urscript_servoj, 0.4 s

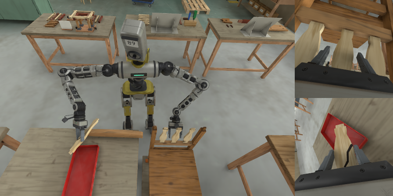R joints 39 89 -52 119 -133 43 98, 479 -403 974, 74 -4 -68, -52 -67 -53, 57. L joints 58 67 -109 115 -6 -44 97, 428 277 781, 70 -7 -71, 10 100 -1, 80. Torso joints 426. Base. Camera 899 -36 1870, -63 9 -77, 9 100 4
servoj([0.6854, 1.5599, -0.9089, 2.0775, -2.3214, 0.7437, 1.7101]) # right
rq_move(123) # right
servoj([1.0197, 1.1632, -1.8939, 2.0059, -0.0980, -0.7622, 1.6993]) # left
rq_move(69) # left
set_torso([0.426])
set_base([0.000, 0.000, 0.0000])

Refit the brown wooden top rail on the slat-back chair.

servoj([0.6888, 1.5626, -0.9059, 2.0798, -2.3134, 0.7472, 1.7057]) # right
rq_move(146) # right
servoj([1.0759, 1.3216, -1.9683, 2.2339, -0.1317, -0.8348, 1.6846]) # left
set_torso([0.424])
set_base([0.000, 0.000, -0.0001])
